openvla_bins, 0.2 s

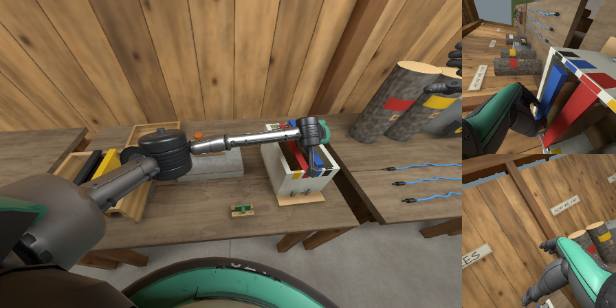R 390 -154 275, -61 -44 66, 69 -71 17, 96, tips 15 -12 123, 21 106 124, 4 106 125, -13 107 122, -28 104 102. L 274 -52 573, -8 -2 100, -99 10 -8, 10, tips 15 -29 124, 15 -64 125, 7 -45 63, -10 -43 56, -22 -42 51. Base. Head 10 47. Camera 588, 0 -66 -75

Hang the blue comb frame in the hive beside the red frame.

128 128 128 128 128 128 255 128 128 128 128 128 128 128 128 128 128 128 128 128 128 128 128 128 128 128 128 128 0 128 128 128 128 128 128 128 128 128 128 128 128 128 128 128 128 128 128 128 128
